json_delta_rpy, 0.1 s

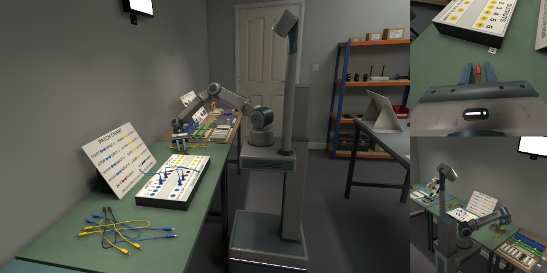R 562 59 40, -36 73 -58, 90 44 0, 27. Base. Camera 36 1477 639, 24 -92 -32, -97 -23 -5

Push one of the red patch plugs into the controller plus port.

{"arm": {"position": {"x": 0.0, "y": -0.1, "z": -0.5}}}
